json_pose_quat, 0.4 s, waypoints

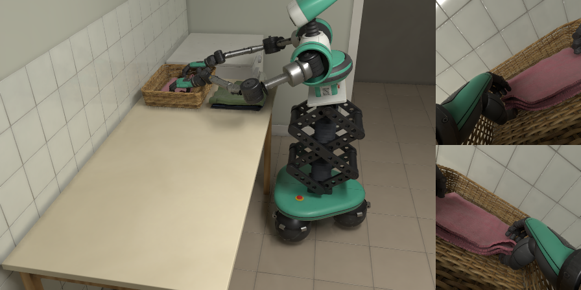R 759 -123 45, 43 16 -89, 90 0 44, 43, tips 15 17 124, 21 77 125, 4 75 125, -13 75 121, -28 76 110. L 762 86 48, 44 -14 -89, -90 0 -44, 42, tips 15 -18 124, 21 -76 125, 4 -74 125, -12 -75 122, -28 -75 110. Base. Camera 51 2189 1046, 20 -83 -52, -98 -21 -4
{"right": {"position": [0.759, -0.123, 0.045], "rotation": [0.103, 0.674, 0.700, 0.213], "gripper": 0.043, "thumb": [0.015, 0.017, 0.124], "index": [0.021, 0.077, 0.125], "middle": [0.004, 0.075, 0.125], "ring": [-0.013, 0.075, 0.121], "little": [-0.028, 0.076, 0.110]}, "left": {"position": [0.762, 0.086, 0.048], "rotation": [0.112, -0.674, 0.699, -0.210], "gripper": 0.042, "thumb": [0.015, -0.018, 0.124], "index": [0.021, -0.076, 0.125], "middle": [0.004, -0.074, 0.125], "ring": [-0.012, -0.075, 0.122], "little": [-0.028, -0.075, 0.110]}, "base": [0.000, 0.000, 0.000]}

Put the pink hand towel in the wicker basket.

{"right": {"position": [0.758, -0.123, 0.045], "rotation": [0.099, 0.676, 0.701, 0.207], "thumb": [0.015, 0.018, 0.124], "index": [0.021, 0.075, 0.125], "ring": [-0.013, 0.076, 0.122], "little": [-0.028, 0.077, 0.109]}, "left": {"position": [0.761, 0.085, 0.048], "rotation": [0.106, -0.675, 0.700, -0.205], "index": [0.021, -0.075, 0.126], "middle": [0.004, -0.075, 0.126], "ring": [-0.013, -0.075, 0.122], "little": [-0.028, -0.077, 0.109]}}
